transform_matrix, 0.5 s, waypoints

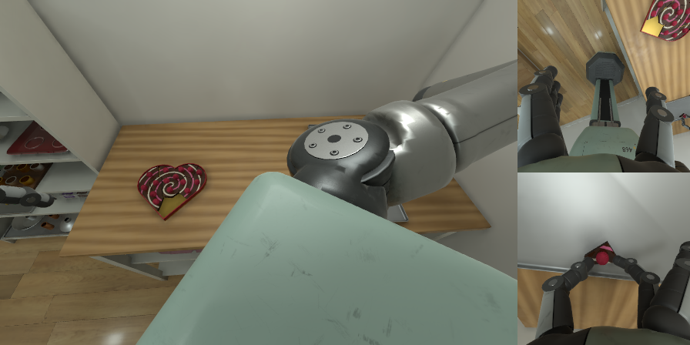R -86 -703 840, 2 0 -100, 70 -72 2, 28, tips 0 -24 145, 23 103 129, 0 21 147, -23 102 129. L 408 48 1225, 0 0 -100, 0 -100 0, 126, tips 0 76 145, 23 -74 147, 0 -74 147, -23 -74 147. Base. Head -60 54. Camera 87 -66 1463, 29 -50 -81, -87 -50 0
right matrix: 0.717 0.696 0.025 -0.086 0.696 -0.718 -0.001 -0.703 0.017 0.018 -1.000 0.840; gripper: 0.028; thumb: 0.000 -0.024 0.145; index: 0.023 0.103 0.129; middle: 0.000 0.021 0.147; ring: -0.023 0.102 0.129
left matrix: 1.000 0.001 -0.003 0.408 0.001 -1.000 0.002 0.048 -0.003 -0.002 -1.000 1.225; gripper: 0.126; thumb: 0.000 0.076 0.145; index: 0.023 -0.074 0.147; middle: 0.000 -0.074 0.147; ring: -0.023 -0.074 0.147
base: 0.000 0.000 0.000
head: -1.050 0.949

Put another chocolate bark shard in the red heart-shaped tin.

right matrix: 0.718 0.696 0.024 -0.087 0.696 -0.718 -0.002 -0.704 0.016 0.018 -1.000 0.832; gripper: 0.002; thumb: 0.000 -0.019 0.144; index: 0.023 0.102 0.130; middle: 0.000 0.013 0.146; ring: -0.023 0.102 0.130
left matrix: 1.000 0.001 -0.004 0.408 0.001 -1.000 0.001 0.048 -0.004 -0.001 -1.000 1.225
head: -1.047 0.949
